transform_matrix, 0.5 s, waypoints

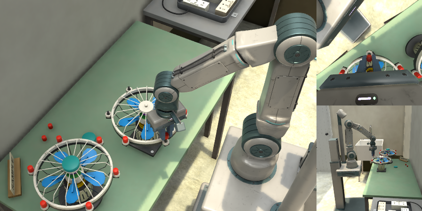R 341 78 191, 0 0 -100, 62 78 0, 16. Base. Camera 97 746 1199, 24 -59 -77, -93 -37 0
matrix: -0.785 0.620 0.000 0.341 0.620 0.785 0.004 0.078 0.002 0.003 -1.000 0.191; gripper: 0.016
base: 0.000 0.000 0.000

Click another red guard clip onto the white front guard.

matrix: -0.787 0.617 -0.001 0.342 0.617 0.787 0.001 0.078 0.001 0.001 -1.000 0.185; gripper: 0.000
